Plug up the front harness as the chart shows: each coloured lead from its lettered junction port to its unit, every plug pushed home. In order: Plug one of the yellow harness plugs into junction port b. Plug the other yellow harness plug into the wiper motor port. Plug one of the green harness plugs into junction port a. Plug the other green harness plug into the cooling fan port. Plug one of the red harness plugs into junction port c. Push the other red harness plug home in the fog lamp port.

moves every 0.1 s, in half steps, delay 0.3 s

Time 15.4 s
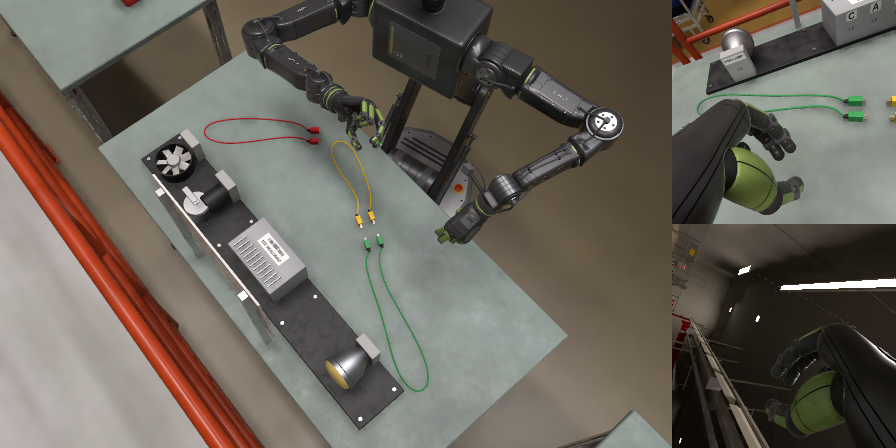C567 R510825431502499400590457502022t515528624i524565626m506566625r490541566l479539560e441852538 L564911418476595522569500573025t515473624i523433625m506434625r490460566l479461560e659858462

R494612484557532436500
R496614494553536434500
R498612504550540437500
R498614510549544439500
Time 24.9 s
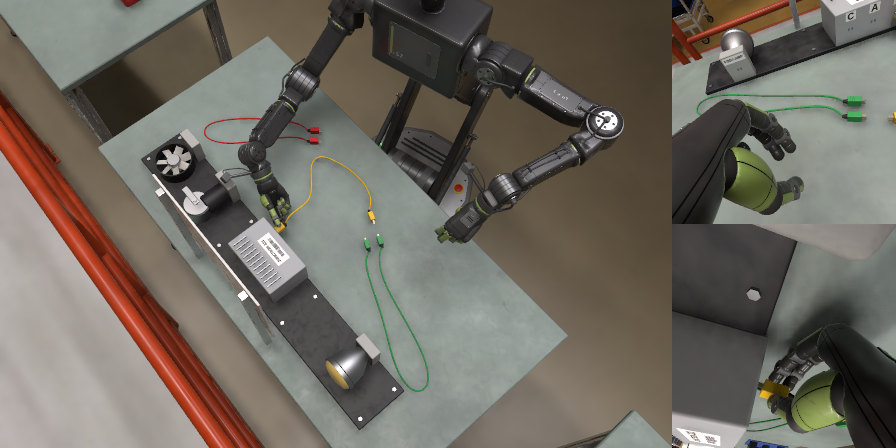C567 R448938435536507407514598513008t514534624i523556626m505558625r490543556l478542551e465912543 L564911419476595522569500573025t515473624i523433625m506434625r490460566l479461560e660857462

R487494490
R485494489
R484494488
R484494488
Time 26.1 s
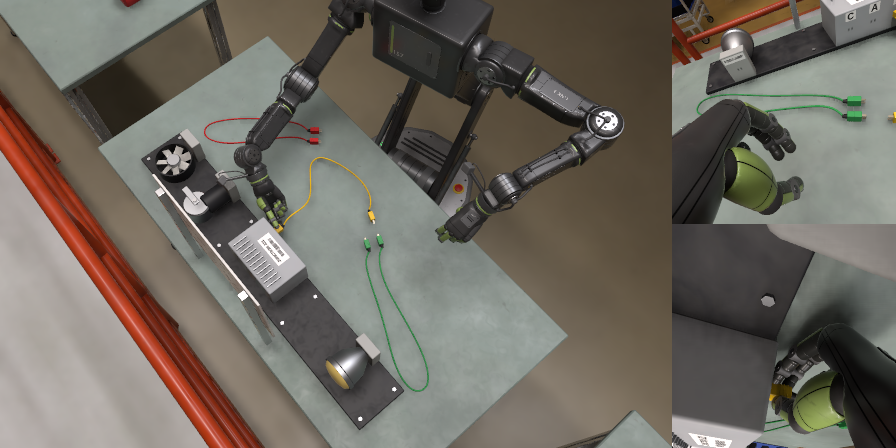C567 R445938434537508407514598514007t510535623i523556625m505559626r490543556l478542551e464909540 L564911419476595522569500573025t515473624i523433625m506434625r490460566l479461560e659857462

R501500503
R505500504
R506500505
R507500508
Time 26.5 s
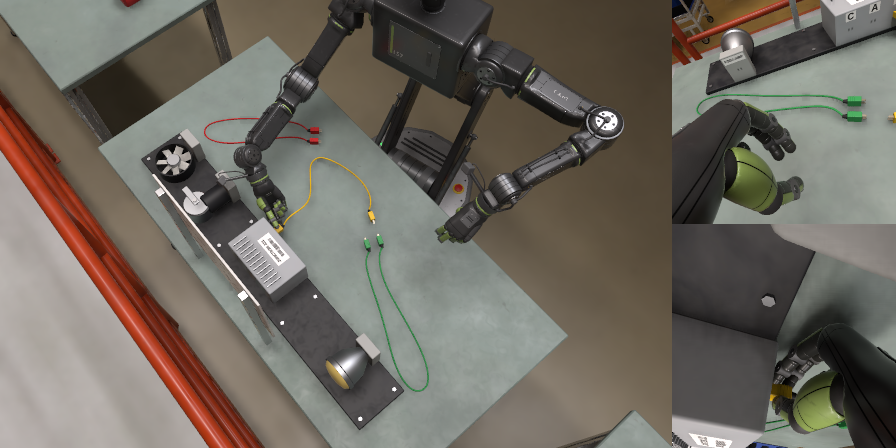C567 R445938434537508407514598514007t510535623i523556625m505559626r490543556l478542551e464909540 L564911419476595522569500573025t515473624i523433625m506434625r490460566l479461560e659857462

hold
hold
R503500504t504522492i498488496m500488495
R501500503t501508498i500496499m500496499
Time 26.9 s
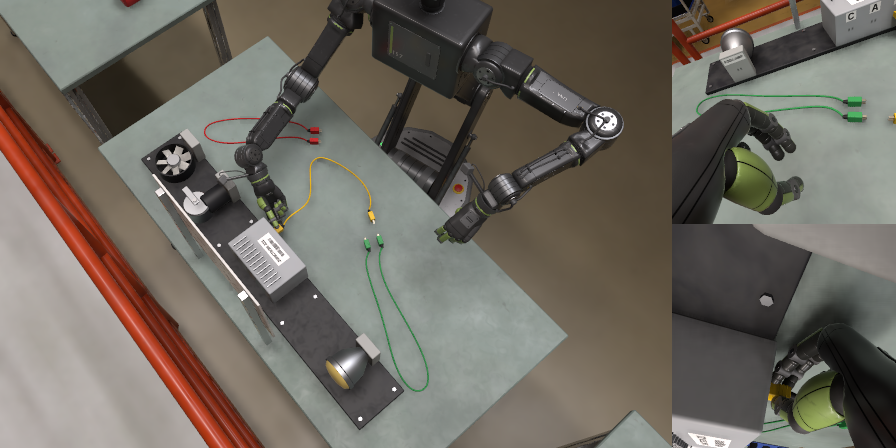C567 R446938434536507407514598513008t511535623i523556625m505559626r490543556l478542551e464910541 L564911419476595522569500573025t515473624i523433625m506434625r490460566l479461560e659857462

Rt500499500i500501500m500501500
Rt501497500i500503500m499503500
R502498501t501496499i500505499m499505499
Rt503493500i500510499m500508499r500499504l501498503
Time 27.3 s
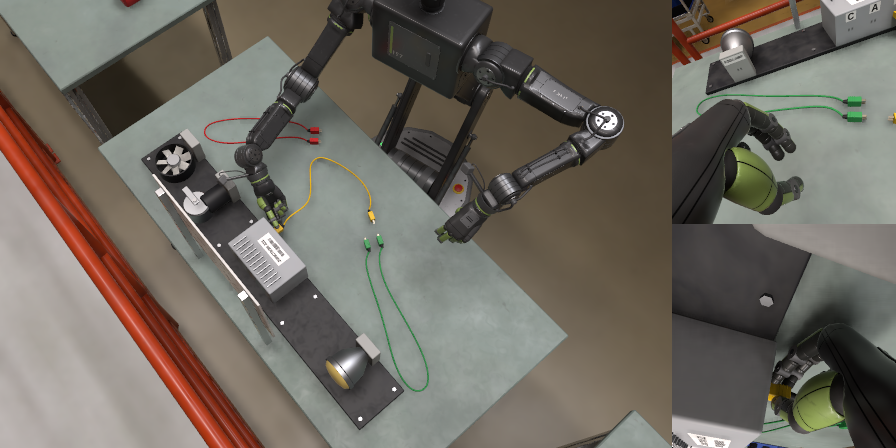C567 R446938434537508407514598514009t510534624i523556626m506559626r490543556l478542551e464910541 L564911419476595522569500573025t515473624i523433625m506434625r490460566l479461560e660856462

Rt503494501i500508500m501505500l501497504
Rt503497501m501502500r500498507l500499504
Rr500499504l500499502
R497496507t501503500i501499500r500499506l501499505
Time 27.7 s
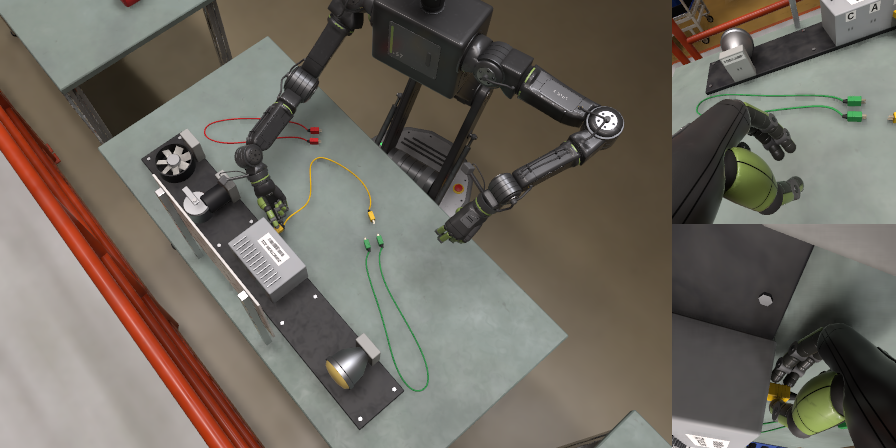C567 R446938434537508407514598514019t512529623i523561625m505565625r490542556l478542551e464910541 L564911419476595522569500573025t515473624i523433625m506434625r490460566l479461560e660857462

R486494529t501502500m500499500r500500502l501500502
R479484550r500500502l500500502
R496448551500494509500r500500501l500500502
R523416540502486519500l500500502
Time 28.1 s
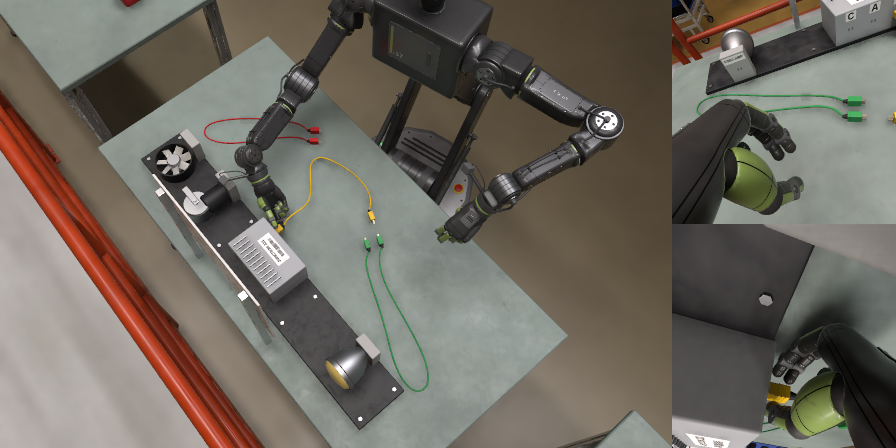C567 R446938434537508407514598514025t514527624i523567626m506567625r490540563l478539556e464910541 L564911419476595522569500573025t515473624i523433625m506434625r490460566l479461560e660857462

R552426525506478534500r500500501
R573452514509470546500
R577476510509466551500
R575490509509464551500
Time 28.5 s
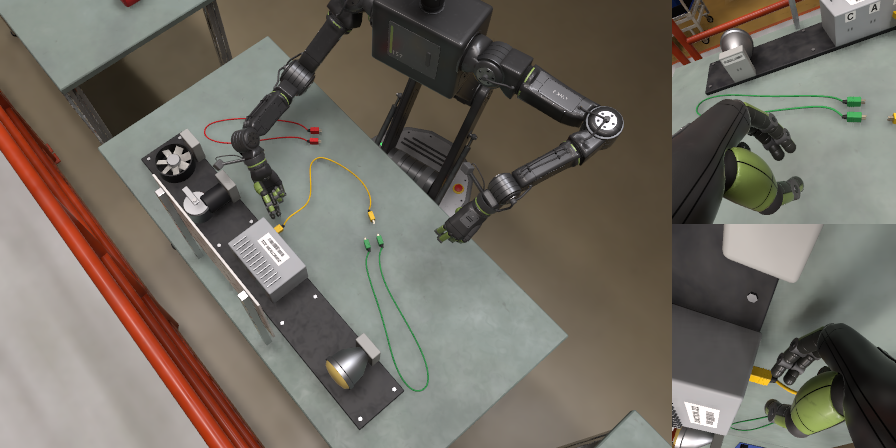C567 R445928444540511409507599515023t515528624i524566625m506566625r490540566l478539559e461912550 L564911419476595522569500573025t515473624i523433625m506434625r490460566l479461560e660857462

R574498508509464551500
R575498509509466551500
R578498508509466551500
R578496508509466551500e499480469
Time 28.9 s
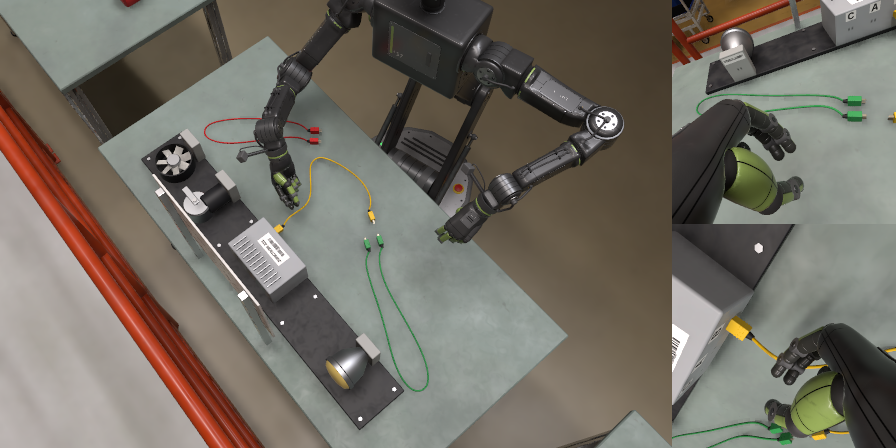C567 R462923447553535422466592518023t515528624i524566625m506566625r490540566l478539560e459910550 L564911419476595523569500573025t515473624i523433625m506434625r490460566l479461560e660857462

R578496508509466551500
R578498508509466551500
R580500509510466549500
R582500510510466549500e513466444
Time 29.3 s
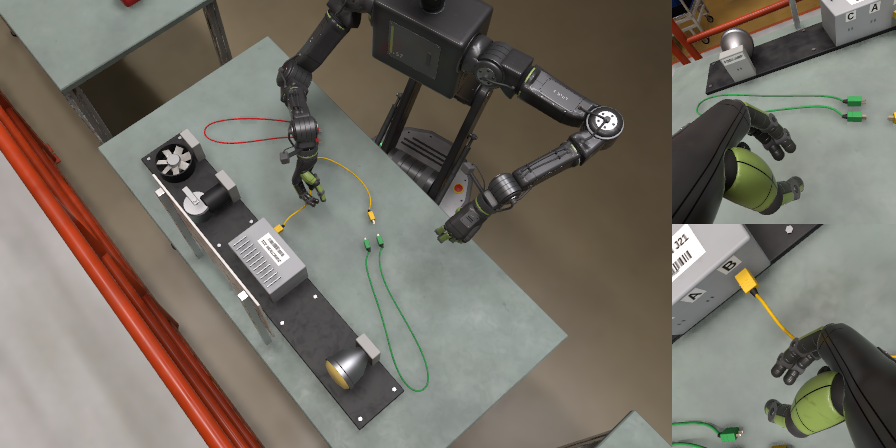C567 R479924449552561440430570510023t515528624i524566625m506566625r490540566l478539560e459907545 L564911419476595522569500573025t515473624i523433625m506434625r490460566l479461560e660857462

R582502510509466551500e503442437
R578508508509466551500e514442433
R567514507508470544500e531466444
R557518509508476535500e536484457
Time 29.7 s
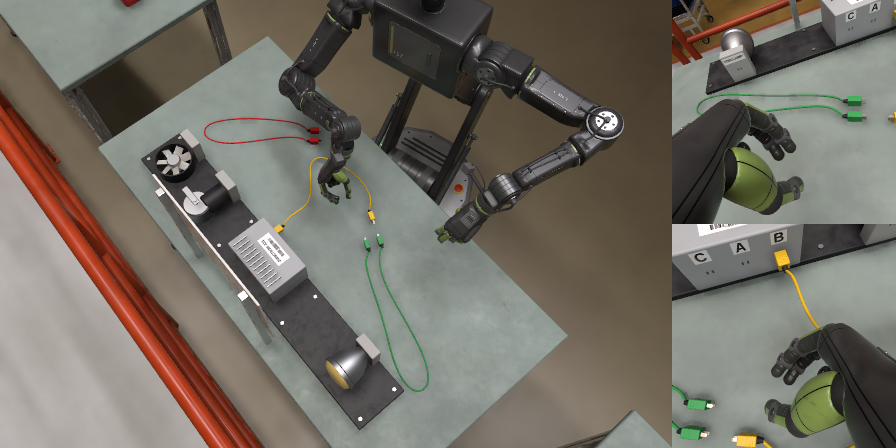C567 R496925451537582457408538492023t515528624i524566625m506566625r490540566l478539560e461902534 L564911419476595522569500573025t515473624i523433625m506434625r490460566l479461560e659857462

R539522507505484522500
R522522506503490512500
R509514504
R503504504499498502500
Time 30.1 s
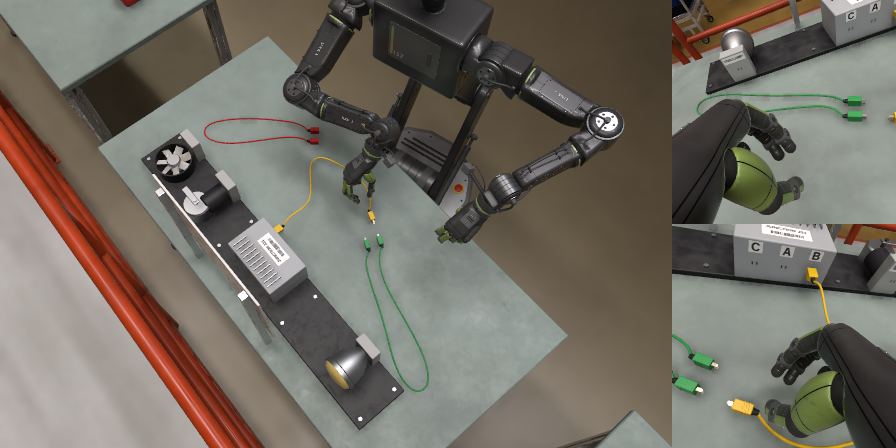C567 R511928453515593468404506471023t515528624i524566625m506566625r490540566l478539560e467893522 L564911419476595523569500573025t515473624i523433625m506434625r490460566l479461560e660857462

hold
hold
hold
hold
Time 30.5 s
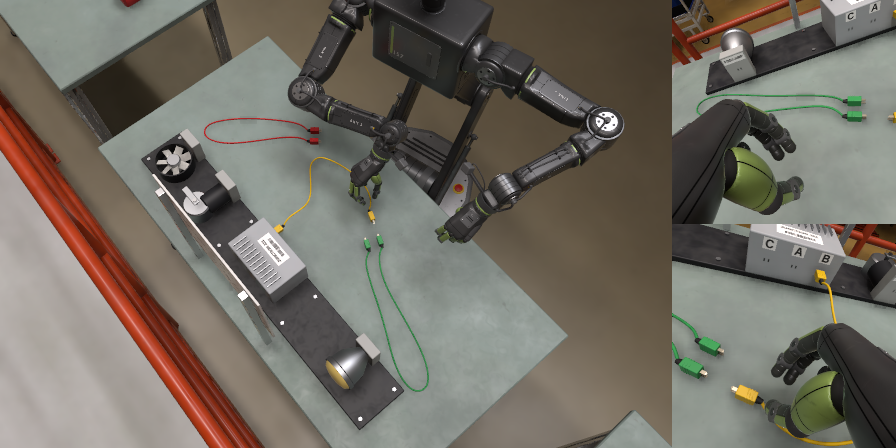C567 R513932454511595470406500467023t515528624i524566625m506566625r490540566l478539560e469894520 L564911419476595522569500573025t515473624i523433625m506434625r490460566l479461560e659857462

hold
R500498504
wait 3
R502518492500502500500
R504538482
R506546478
R506544478
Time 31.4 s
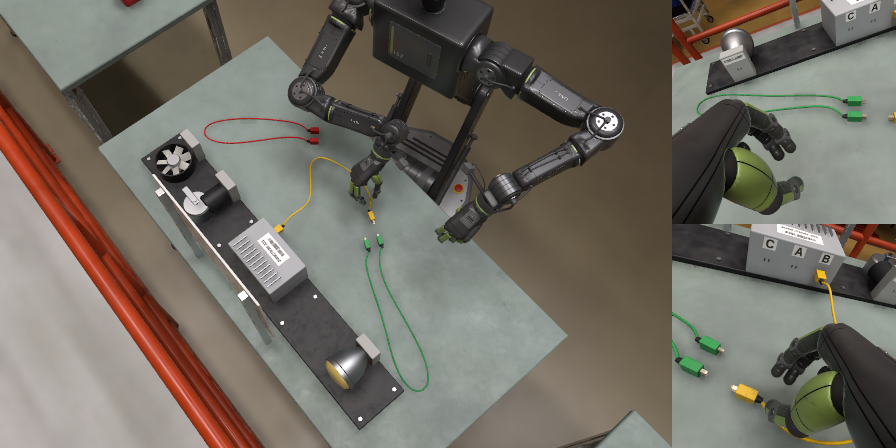C567 R514932454511595469406500467023t515528624i524566625m506566625r490540566l478539560e469894520 L564911419476595522569500573025t515473624i523433625m506434625r490460566l479461560e659857462

R505538485498502499500e519508493
R502528490
R503516495
R503510499
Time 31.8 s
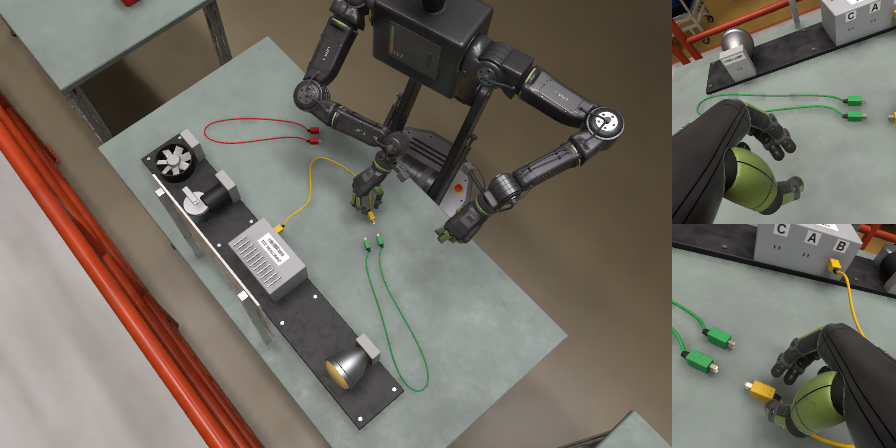C567 R515942449511595470405500468023t515528624i524566625m506566625r490540566l478539560e474897520 L564911419476595522569500573025t515473624i523433625m506434625r490460566l479461560e659857462

R500504500
hold
hold
Rt500505500i500495500m500495500
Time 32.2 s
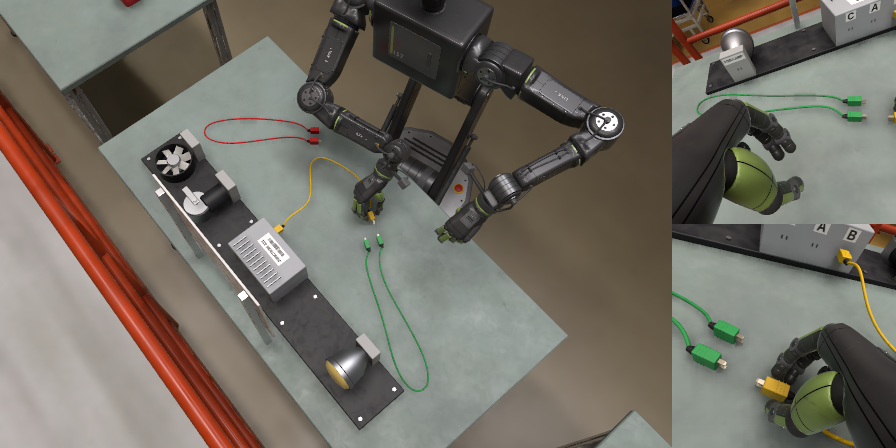C567 R516947447511594469405500468023t515528624i524566625m506566625r490540566l478539560e476898519 L564911419476595522569500573025t515473624i523433625m506434625r490460566l479461560e660857462

hold
Ri500494500m500495500
Rt500504500i500494500m500495500
Rt500504500i500494500m500495500
Rt500499500i499499500m500497500
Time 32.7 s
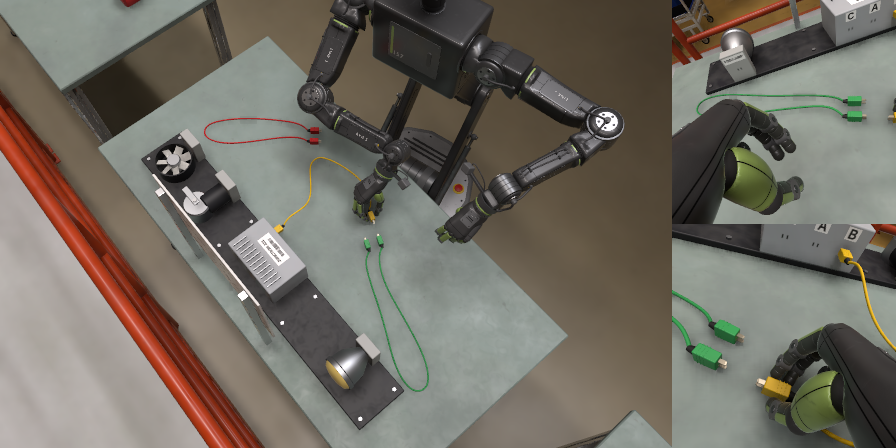C567 R516947447511594469405500468016t515531624i524562626m506562625r490540566l478539560e476898519 L564911419476595522569500573025t515473624i523433625m506434625r490460566l479461560e659857462

Rt501511496i498495497m500496497r500500499l501500499
Rt502523491i497490495m500491495r500500497l501500497
Rt503531486i497486494m499488493
Rt503529488r500500497
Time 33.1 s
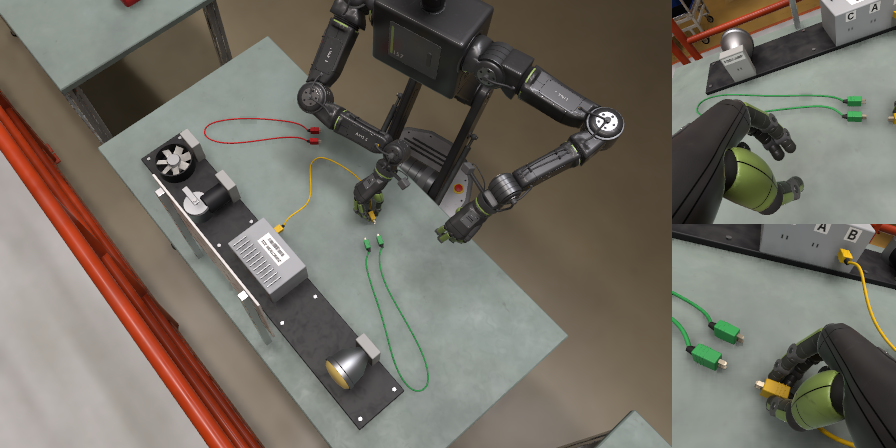C567 R515947447511594469405500469011t515532625i524558626m506559626r490540566l478539560e476898519 L564911419476595522569500573025t515473624i523433625m506434625r490460566l479461560e659857462

Rt502521492i499489496m499491495r500500497l500500498
Rt502519493m500491496l501500498
Rr500500497l501501498
Rt502515495i498492497m500493497l500500499
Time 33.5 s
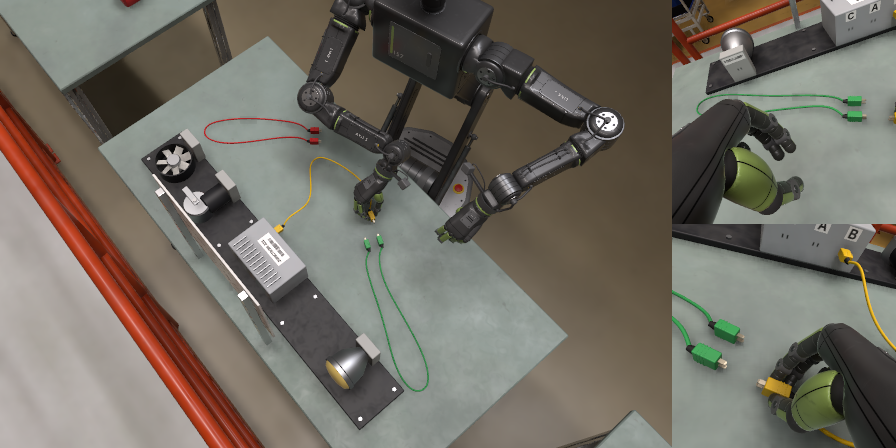C567 R516947447511594469405500468008t515535624i523558625m505558625r490540563l479539557e476898519 L564911419476595522569500573025t515473624i523433625m506434625r490460566l479461560e659857462

Rt500505499i499497499m500497499r500500501
Rt500499500i500501500m500501500l500499501
Rt500497500i500503500m499503500
Rt500496500i500505500m499505500l500500501
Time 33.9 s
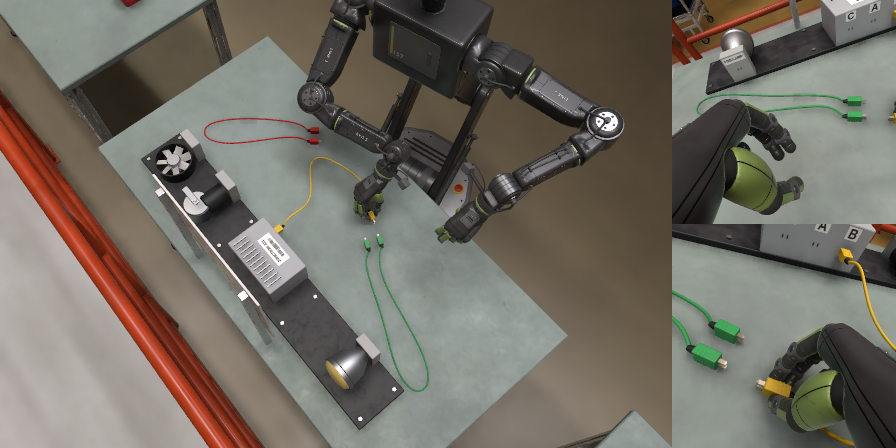C567 R516947447511594469405500468009t515535624i524558625m506559625r490540560l479540554e476898519 L564911419476595522569500573025t515473624i523433625m506434625r490460566l479461560e659857462

hold
Rt500498500i500503500
hold
hold
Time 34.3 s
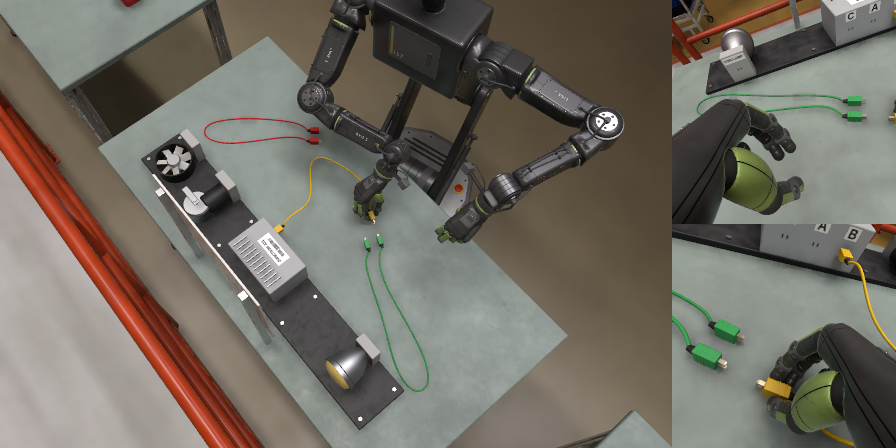C567 R516947447511594469405500468015t515531624i524561625m505562625r490540562l479539555e476898519 L564911419476595522569500573025t515473624i523433625m506434625r490460566l479461560e659857462

hold
R501496503t500505500i500496500m502496500r500500504l500500504
hold
Ri500495500m501496500
Rt500504500i500495500m500495500
R498498504t500499500i500495500m499500500
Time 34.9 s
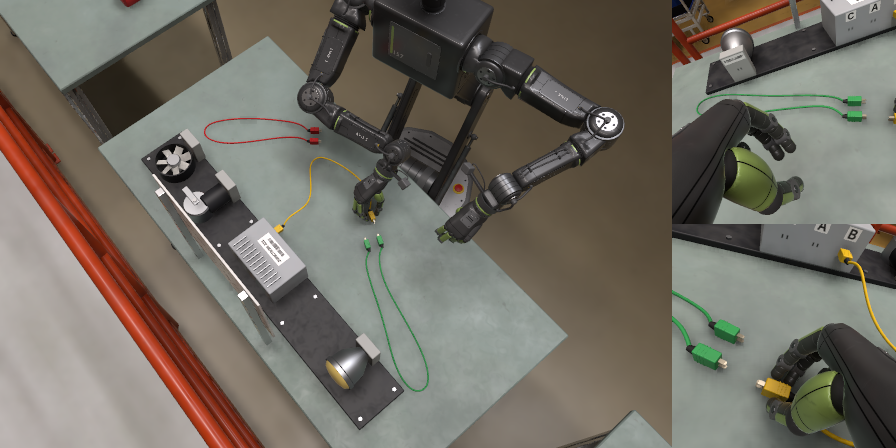C567 R516947447511594469405500468016t515531624i524562625m506562625r490540564l478539558e476898519 L564911419476595522569500573025t515473624i523433625m506434625r490460566l479461560e659857462

Rt501510497i499496498m500496498r500500499l501500499
Rt503522491i498492496m499491495r500500497l501500497
Rt504531486i497488494m499487493
Rt504529488r500500497
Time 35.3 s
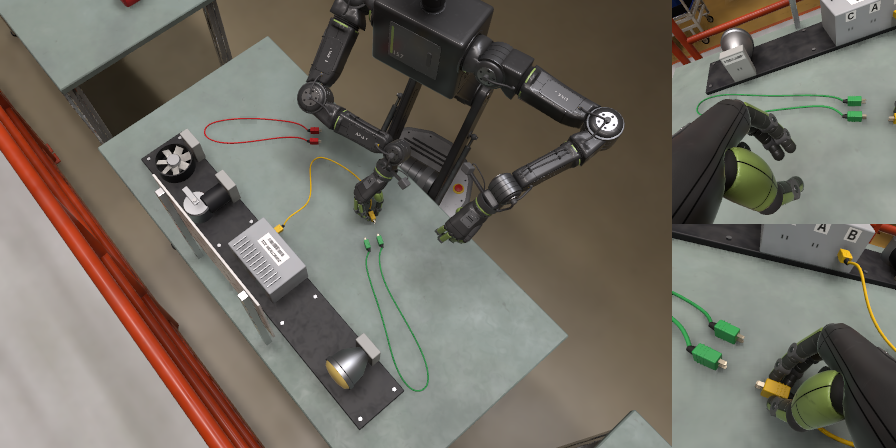C567 R516946447511594469405500468012t515532625i524558626m506560626r490540566l478539560e476898519 L564911419476595522569500573025t515473624i523433625m506434625r490460566l479461560e659857462

Rt503527488i498486494m500486493r500500497l501500498
Rl501500498
Rr500500497l500500498
Ri498486495m498487494r500500497l500500498
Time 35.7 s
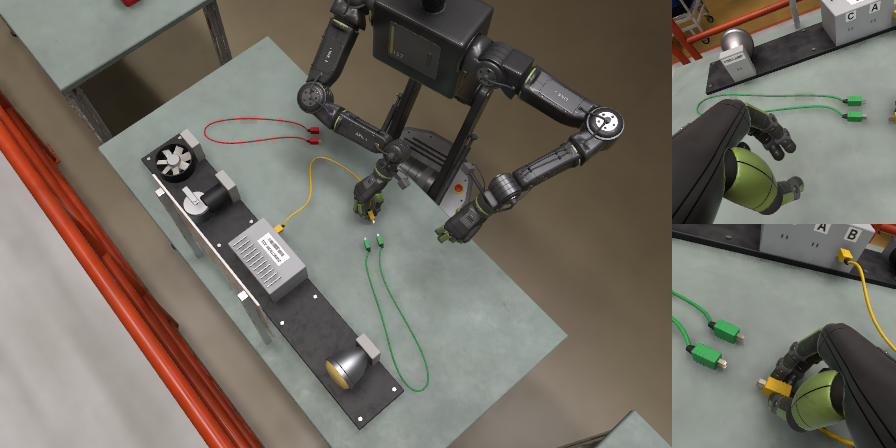C567 R516947447511594469405500468008t515536624i523559625m505559625r490540562l479539557e476898519 L564911419476595522569500573025t515473624i523433625m506434625r490460566l479461560e659857462

R499492502
R494472504499502497500r500501498l500501498
R484450510497504492500
R451440523493512477500
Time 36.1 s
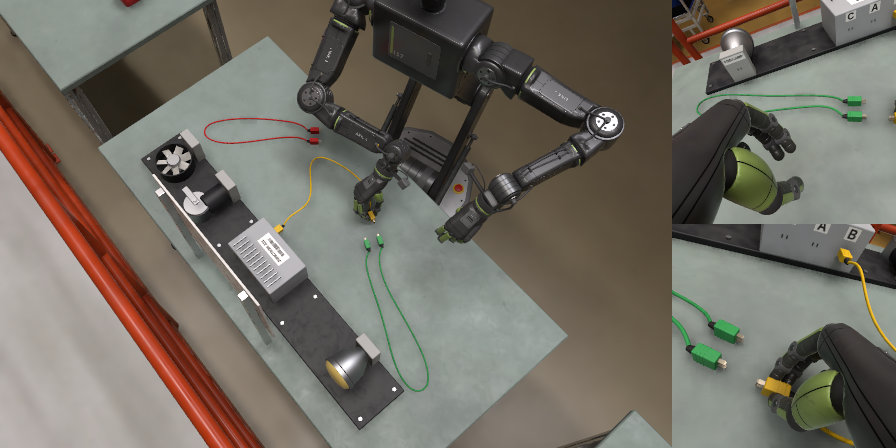C567 R515946447511594469405500469008t515536624i524559625m507559625r490540559l479540554e476898519 L564911419476595522569500573025t515473624i523433625m506434625r490460566l479461560e659857462

R420440538488522464500m499486493r499501499l500501499e420496562
R404452545486528454500e414502583
R402466544487528452500e425510597
R404476545487528452500i497486494r500501499l500501499e436514607
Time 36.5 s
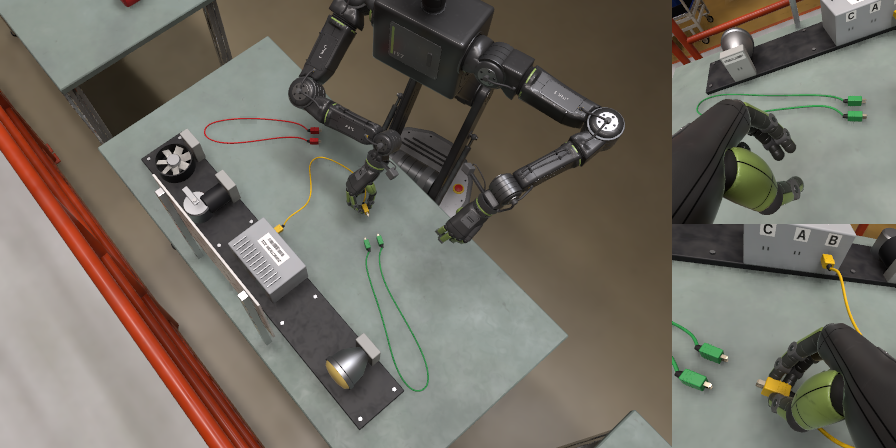C567 R508936450520591465404511475008t515536624i524559625m506559625r491541557l479541552e469897523 L565911419476594523569500573025t515473624i523433625m506434625r490460566l479461560e659857462

R405480546485530453500e445510611
R405484546485530453500e455504614
R404488545485528453500
R404492545486528454500
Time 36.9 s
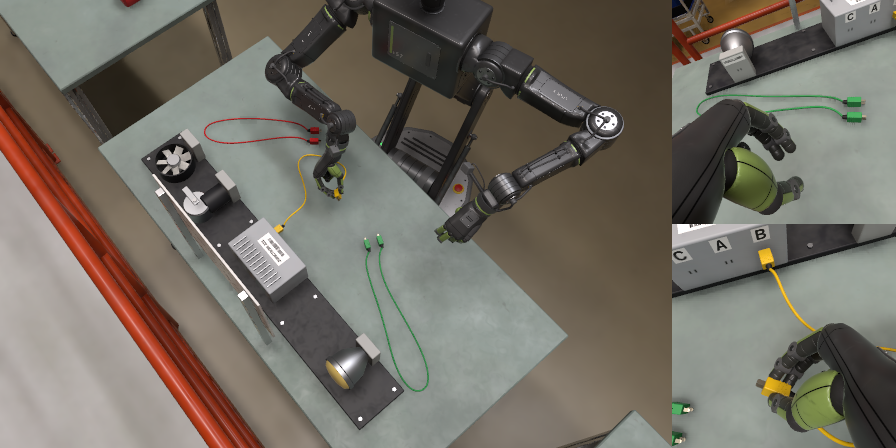C567 R488929459541576449411544493008t515536624i524559625m506559625r490542556l478542551e452899544 L564911419476595522569500573025t515473624i523433625m506434625r490460566l479461560e659857462

R404496548487528452500
R407500547485528451500
R405504546485528453500
R406508544486528454500e498484574
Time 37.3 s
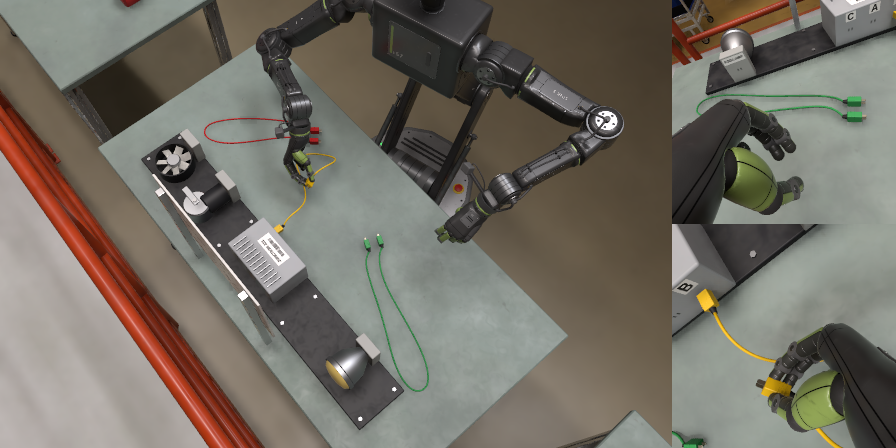C567 R467926467551552432432573505008t515536624i524558625m506559625r490542556l478542551e444899569 L564911419476595522569500573025t515473624i523433625m506434625r490460566l479461560e660857462

R407512542486528454500
R405522537486528454500
R403530532486528456500
R415534520488522465500
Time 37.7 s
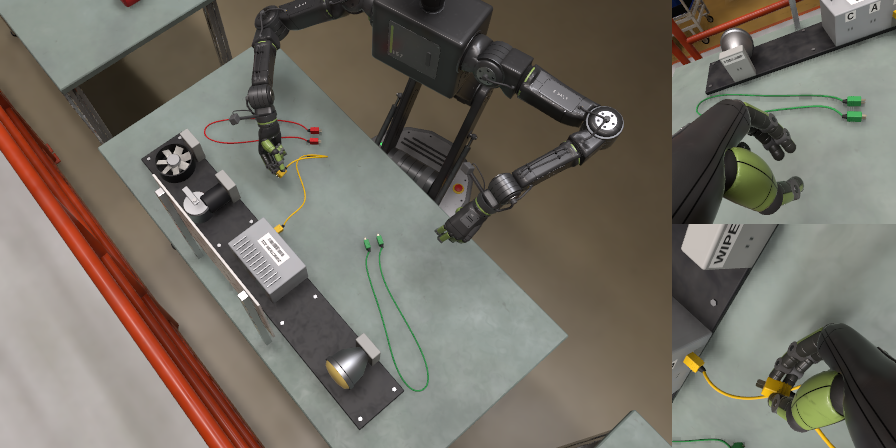C567 R446927476549526417465593508008t515536624i524558625m506559625r490542556l478542551e442896588 L564911419476595522569500573025t515473624i523433625m506434625r490460566l479461560e660857462

R436536510491516476500
R459530498495508487500
R479522492500502496500
R492510494
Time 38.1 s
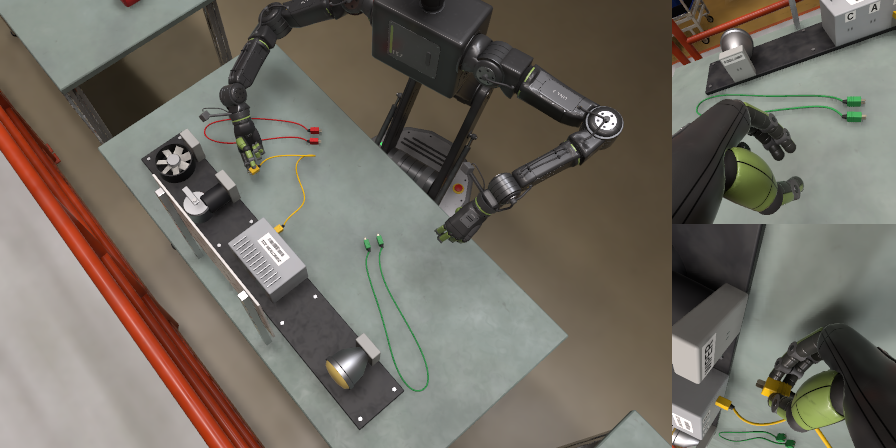C567 R426933481537504407495600503008t515536624i524558625m506559625r490542556l478542551e445899593 L564911419476595522569500573025t515473624i523433625m506434625r490460566l479461560e659857462

hold
hold
hold
hold
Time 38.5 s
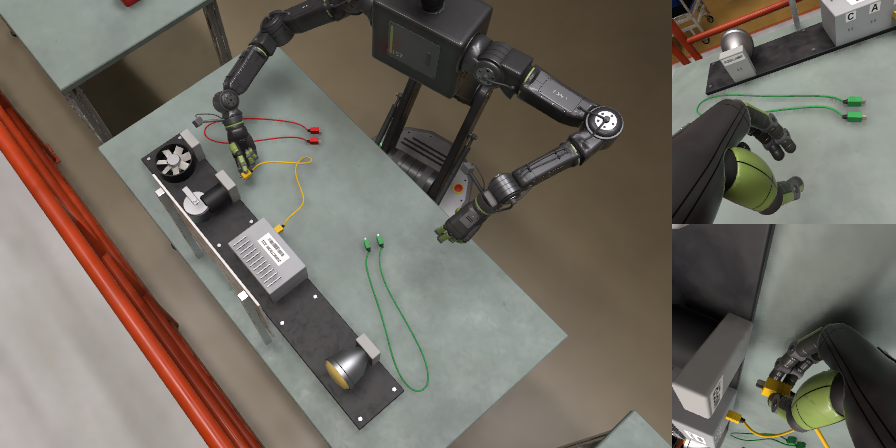C567 R421937480535502406500600502008t515536624i524558625m506559625r490542556l478542551e446902589 L564911419476595522569500573025t515473624i523433625m506434625r490460566l479461560e659857462

hold
R497500501501502498500
R494500499504502495500
R493498497506500496500
R492498494504500495500
R491498496504500495500
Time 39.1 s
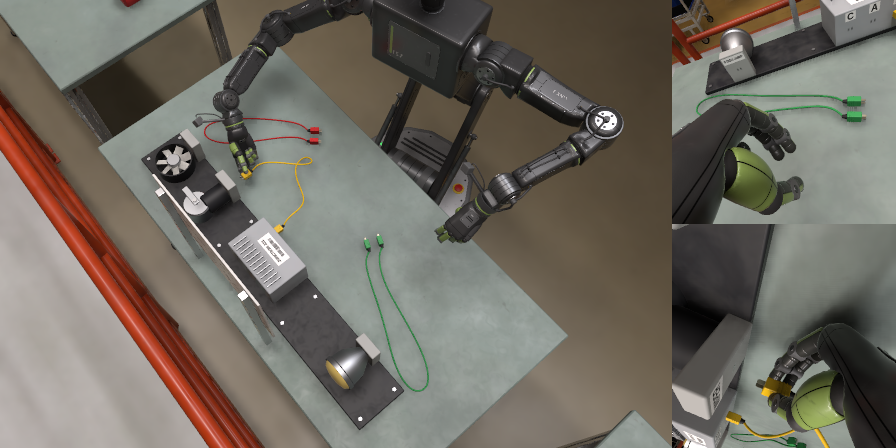C567 R421937480534503406500600503008t515536624i524558625m506559625r490542556l478542551e446902589 L564911419476595522569500573025t515473624i523433625m506434625r490460566l479461560e659857462

R493498497504500497500
R493498497503502499500
R493498497503502499500
R493498497504500497500
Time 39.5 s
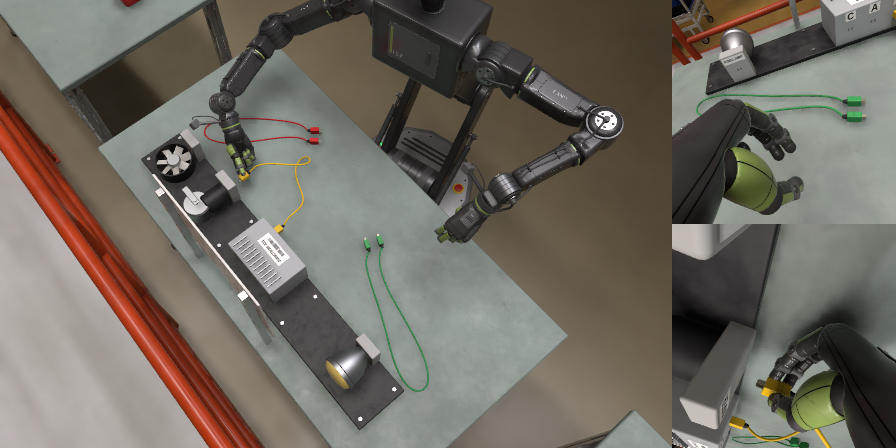C567 R419938479534505406503600507008t515536624i524558625m506559625r490542556l478542551e445901585 L564911419476595522569500573025t515473624i523433625m506434625r490460566l479461560e659857462

R493500497
R494498495
R494498495
R493498497
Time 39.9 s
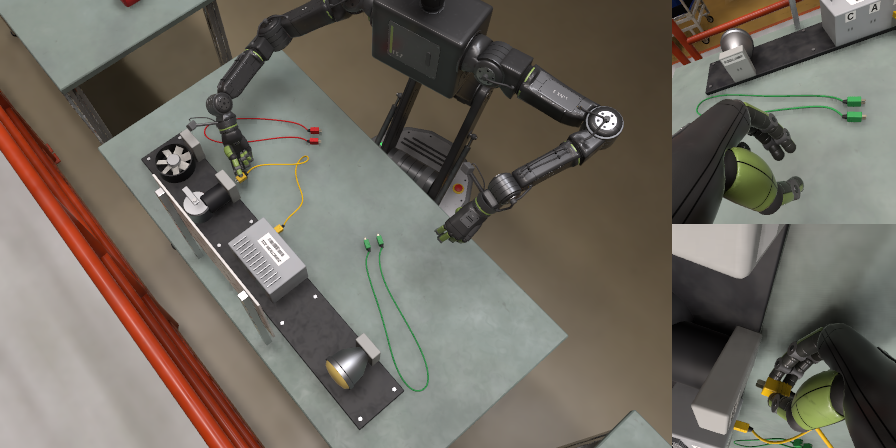C567 R417938478534507406505599509008t515536624i524558625m506559625r490542556l478542551e444900583 L564911419476595522569500573025t515473624i523433625m506434625r490460566l479461560e660857462

R493498497
R493496497
R493496497
R492494494
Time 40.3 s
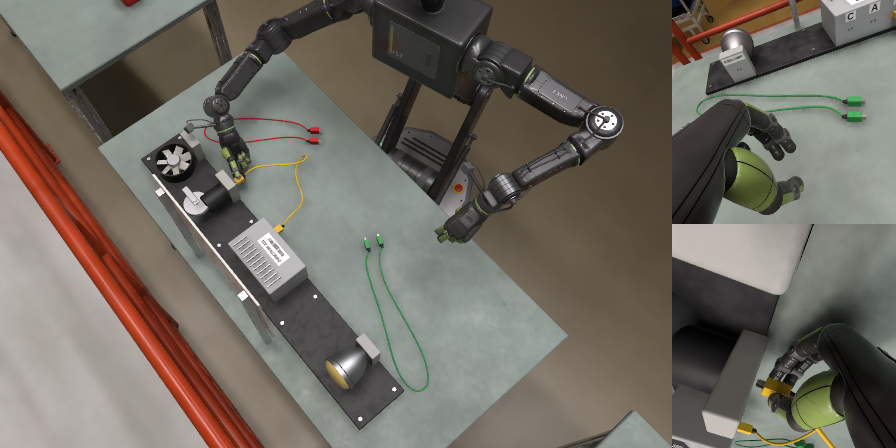C567 R415938476534507406505599510008t515536624i524558625m506559625r490542556l478542551e444900580 L564911419476595522569500573025t515473624i523433625m506434625r490460566l479461560e660857462

R490494493500502500500
R488494492
R486494491
R485494491
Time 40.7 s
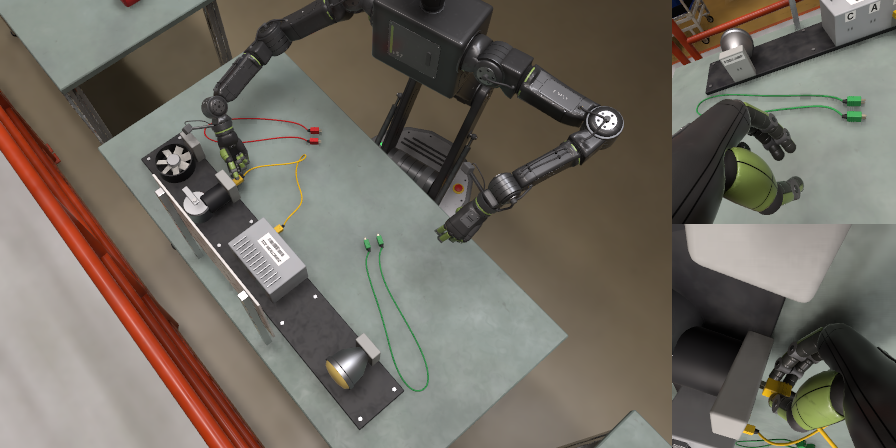C567 R414938475534507406505599510008t514536624i524558625m506559625r490542556l478542551e444900578 L564911419476595522569500573025t515473624i523433625m506434625r490460566l479461560e660857462

R484494488t507526489i497486494r500501500
R484492488
R484492488
R484494488
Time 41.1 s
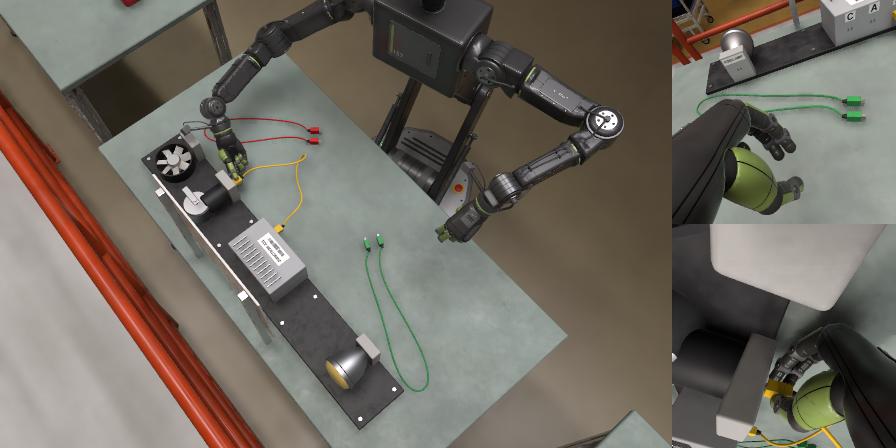C567 R413938475534508406506599511008t512536623i524558625m506560625r490542556l478542551e444900576 L565911419476595522569500573025t515473624i523433625m506434625r490460566l479461560e659857462

R498500499500500500500t507527488i499487495
hold
R496500498
hold
